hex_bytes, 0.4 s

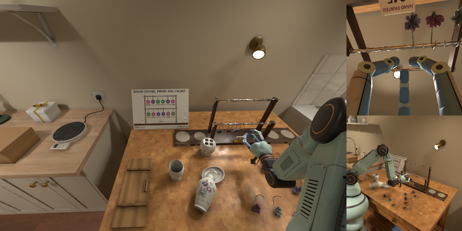R 437 522 500, 5 5 100, -81 -59 7, 20, tips 0 -18 147, 15 9 146, -15 9 147. Base. Camera 684, 0 61 79, 100 0 0

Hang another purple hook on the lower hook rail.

7A36FB76BB459176AEDB1800800800800800800800800800800800800
